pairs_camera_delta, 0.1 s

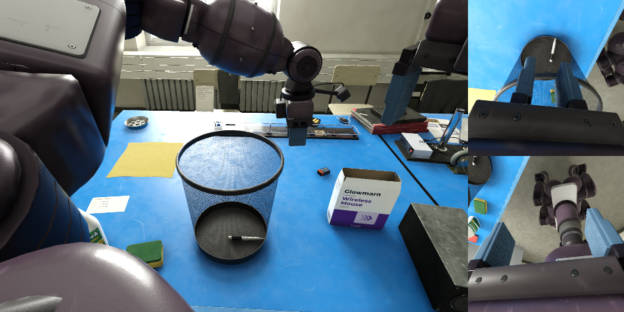R 204 -27 235, 0 82 57, 67 42 -61, 94. L 149 -46 613, 10 82 56, -8 57 -82, 28. Camera 639, 0 -82 -57

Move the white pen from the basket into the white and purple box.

R: position x=+0 y=+0 z=+1 | L: position x=-54 y=+5 z=-3 rotation rx=+0.0 ry=-2.6 rz=+1.9
